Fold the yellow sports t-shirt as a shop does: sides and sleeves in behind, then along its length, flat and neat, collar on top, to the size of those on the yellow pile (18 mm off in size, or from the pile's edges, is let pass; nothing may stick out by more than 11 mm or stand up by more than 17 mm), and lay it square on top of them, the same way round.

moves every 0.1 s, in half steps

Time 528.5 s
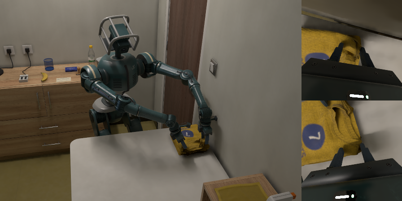C530 R561801631545589510524499403050e465732637 L594802642509600501524499403050e567722708

R500498497497500500500 L500498497497500500500
L500500500
hold
hold
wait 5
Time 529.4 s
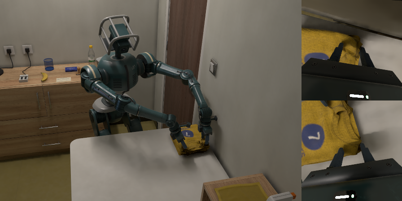C530 R561801630545589509524498403050e465732636 L594802642509600500524498403050e567722709

R502496490494500500503 L502496490494500500503
R504492481490500498505 L504492481489502496505
R506488476486502496500 L506490476486502496500
R507488474486502496500 L507490474486500496500
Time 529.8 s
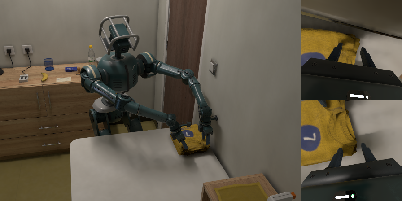C530 R562799627546589504524492403055e465731636 L595801639510599494523492403055e568721709

R507490468485500497500 L509488467485500497500
R509490464485500494500 L509488461483500496500
R510486465485500494500 L509486464483500496500
R505482472485500494500 L507482471486500496500
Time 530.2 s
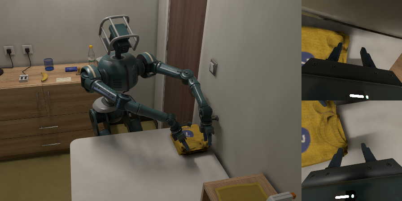C530 R564797620549587494523480405055e465729636 L597798631513598483523480405055e567721709

R502470487 L504470486490500498500
R498456501 L501458502
R498444513 L498446510
R496442519 L494442515
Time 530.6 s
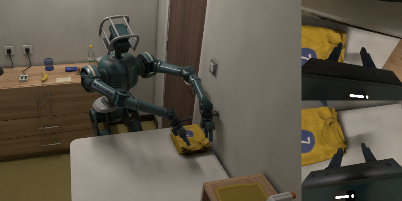C530 R564788620550586490523476406055e464723634 L597790630514597479523476406055e569717712

R494446524504500502500 L491446521506500500500
R492450531510500502500 L492452528510500502500
R490456537513500502500e488464492 L488458536512500505500
R486460546513500502500e488462492 L488460544514498504500
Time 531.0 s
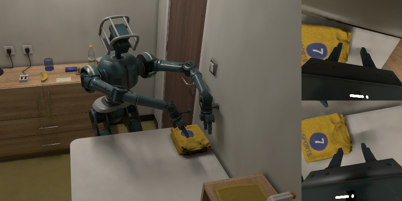C530 R562776627549587496523483404055e461714631 L595778637512598485523483404055e571710716

R484462555513498502500 L486464551513500502500e509464532
R485466557513498502500 L485470554513500502500
R491480536 L490482537
R497494515
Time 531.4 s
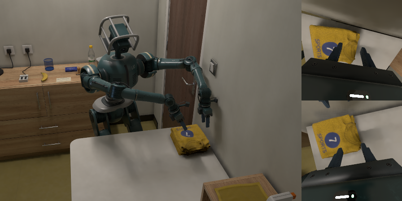C530 R559771636548588502524489403055e459708630 L593772646512599492523489403055e573704723

R500500500501500502500 L500500500501500502500
hold
L500500500
R502506499 L502506499
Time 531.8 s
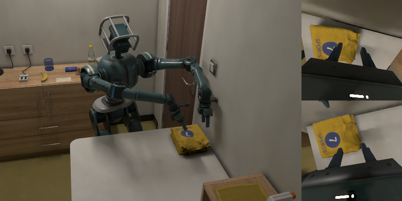C530 R559771636548588502524490403055e459708630 L593772646511599492524490403055e573704723

R505532488499500498500 L505530488497500500500
R509562477496500498500 L511558475496500498500
R511574473496500498500 L512568471496500498500
R511572473495500497500 L511566473496500498500
